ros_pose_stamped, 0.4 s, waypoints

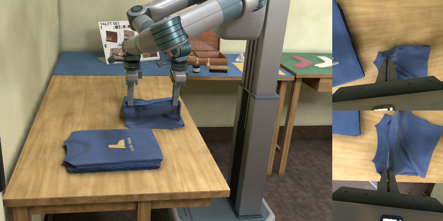R 315 121 109, 0 -18 -98, -1 -98 18, 4. L 514 118 111, 0 -18 -98, -1 -98 18, 4. Base. Camera 629 1707 710, -16 -92 -37, -99 15 5
right_pose: {position: {x: 0.3155, y: 0.1206, z: 0.1093}, orientation: {x: 0.996, y: -0.003, z: -0.001, w: 0.090}}
right_gripper: {position: 0.0036}
left_pose: {position: {x: 0.5137, y: 0.1182, z: 0.1109}, orientation: {x: 0.996, y: -0.005, z: 0.002, w: 0.092}}
left_gripper: {position: 0.0038}
base: {forward: 0.0000, left: 0.0000, turn_left: 0.000}

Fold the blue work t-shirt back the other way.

right_pose: {position: {x: 0.3084, y: 0.0820, z: 0.1753}, orientation: {x: 0.985, y: -0.002, z: -0.003, w: 0.170}}
right_gripper: {position: 0.0000}
left_pose: {position: {x: 0.5061, y: 0.0805, z: 0.1765}, orientation: {x: 0.985, y: -0.004, z: -0.001, w: 0.171}}
left_gripper: {position: 0.0000}
